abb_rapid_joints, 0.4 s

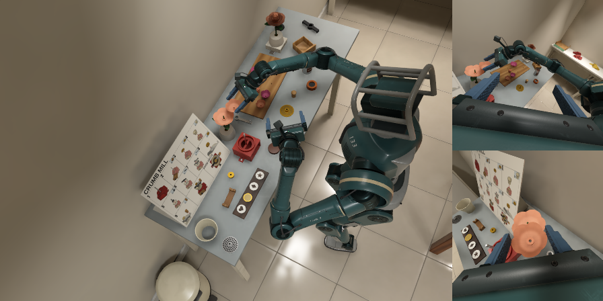R joints 70 35 -58 83 -106 57 -4, 647 -102 221, 55 54 -63, 70 -71 0, 71. L joints 67 33 -21 127 -90 80 21, 374 45 439, 32 -87 -37, -92 -38 12, 110. Torso joints 424. Base. Camera 196 732 1635, 26 -38 -89, -94 -30 -15
T_ROB_R: MoveAbsJ [70.3,34.5,-58.2,83.3,-106.2,56.7,-3.9], vmax, fine, tool0;
T_ROB_R: g_MoveTo 70.7;
T_ROB_L: MoveAbsJ [67.3,32.6,-20.7,127.1,-89.9,80.2,21.1], vmax, fine, tool0;
T_ROB_L: g_MoveTo 110.0;
Set_torso [424.2];
Set_base [0.0,0.0,0.0];

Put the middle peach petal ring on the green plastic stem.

T_ROB_R: MoveAbsJ [73.2,25.6,-59.5,71.7,-107.1,55.6,-6.8], vmax, fine, tool0;
T_ROB_R: g_MoveTo 66.9;
